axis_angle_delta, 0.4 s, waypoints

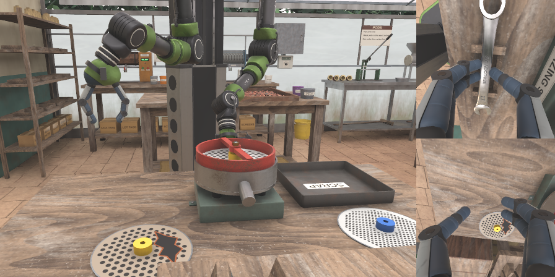R 196 -513 1032, 0 0 -100, 27 96 0, 50, tips 0 -34 146, 12 33 147, -12 33 147. L 235 -118 804, -5 3 -100, 85 -52 -5, 11, tips 0 14 144, 12 -14 146, -12 -14 146. Base. Camera 1016 -774 1189, -78 57 -26, 59 81 0

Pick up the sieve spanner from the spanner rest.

right position: 0.0 0.0 0.0; rotation: 0.70 -0.27 0.66 0.1; gripper: 5.0; thumb: 0.0 0.0 0.0; index: 0.0 0.0 0.0; middle: 0.0 0.0 0.0
left position: 0.0 0.0 0.7; gripper: 0.0; thumb: 0.0 -2.4 -1.3; index: 0.0 2.0 -0.9; middle: 0.0 2.2 -1.0
base: 0.0 0.0 0.0
